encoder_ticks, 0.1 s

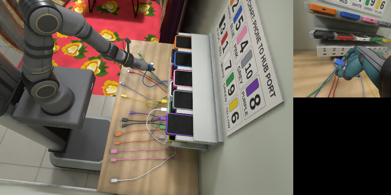R joints -40 18 2 134 60 -41 18, 452 223 107, 46 44 -77, 80 -57 16, 5, tips 15 27 90, 15 51 92, 5 38 53. Torso joints 528. Base. Camera 459 -325 832, -1 46 -89, 99 10 4
1594,2257,2069,3574,2728,1579,2252,5,15,27,90,15,51,92,5,38,53,528,0,0,2048

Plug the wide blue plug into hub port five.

1581,2292,2068,3497,2997,1508,2153,0,16,38,84,17,41,86,5,38,53,528,0,0,2048
